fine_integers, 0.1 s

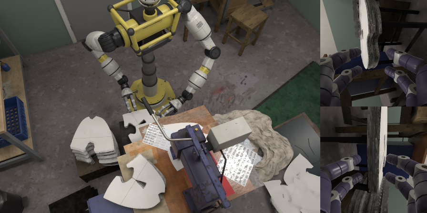R 249 -360 434, 94 -25 -24, 23 -6 97, 68, tips 29 -47 235, 29 47 235, -29 47 235, -29 -47 235. L 469 -166 433, 7 -97 -24, -2 24 -97, 68, tips 30 47 234, 29 -47 235, -29 -47 234, -29 46 235. Camera 1333 -771 2559, -40 27 -88, 56 83 0
24927,-36050,43378,15154,11703,9129,6786,2948,-4689,23454,2948,4657,23476,-2948,4659,23476,-2948,-4666,23474,46858,-16603,43323,-974,24394,-19081,6808,2971,4708,23439,2948,-4660,23461,-2948,-4697,23440,-2948,4638,23478

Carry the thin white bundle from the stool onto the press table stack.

26808,-36487,43042,15291,11820,9049,6075,2948,-4038,23454,2948,4008,23475,-2948,4010,23476,-2948,-4015,23474,47084,-19359,42974,-1082,24490,-18836,6166,2971,4057,23439,2948,-4061,23461,-2948,-4048,23440,-2948,3987,23478
